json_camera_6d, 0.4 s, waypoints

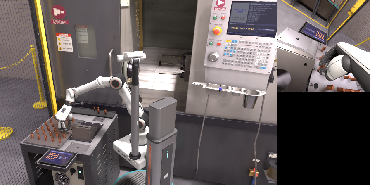R -571 295 1717, 2 90 44, -47 40 -79, 5, tips 21 53 176, 33 78 178, 8 80 178, -15 61 79, -31 59 72. Base. Camera 1863, 1 -92 -40
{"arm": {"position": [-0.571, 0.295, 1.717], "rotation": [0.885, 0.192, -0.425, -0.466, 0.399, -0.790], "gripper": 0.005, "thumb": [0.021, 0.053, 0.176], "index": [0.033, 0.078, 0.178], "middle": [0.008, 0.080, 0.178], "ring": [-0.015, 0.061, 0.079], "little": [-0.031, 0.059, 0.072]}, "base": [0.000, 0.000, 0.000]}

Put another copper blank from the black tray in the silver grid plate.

{"arm": {"position": [-0.568, 0.299, 1.727], "rotation": [0.885, 0.192, -0.423, -0.462, 0.260, -0.848], "gripper": 0.000, "thumb": [0.021, 0.066, 0.171], "index": [0.032, 0.071, 0.176], "middle": [0.008, 0.073, 0.175], "ring": [-0.015, 0.061, 0.079], "little": [-0.031, 0.059, 0.072]}, "base": [0.000, 0.000, 0.000]}
